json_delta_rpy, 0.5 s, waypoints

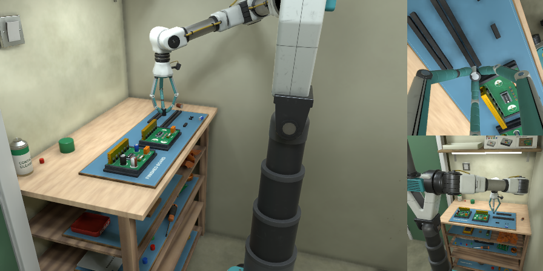R 506 -358 88, 0 0 -100, -51 86 0, 14, tips 0 -13 198, 12 7 198, -12 7 198. Base. Camera 17 828 567, 23 -88 -42, -96 -27 3

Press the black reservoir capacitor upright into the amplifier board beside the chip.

{"arm": {"position": {"x": -17.3, "y": 107.5, "z": 29.2}, "rotation": {"roll": -0.1, "pitch": 0.1, "yaw": -0.4}, "grip": 0.18, "thumb": {"thumb_x": 0.0, "thumb_y": 25.6, "thumb_z": -10.8}, "index": {"index_x": -35.8, "index_y": -19.9, "index_z": -18.9}, "middle": {"middle_x": 35.9, "middle_y": -19.9, "middle_z": -18.9}}, "base": {"forward": 0.1, "left": 0.4, "turn_left": 0.0}}
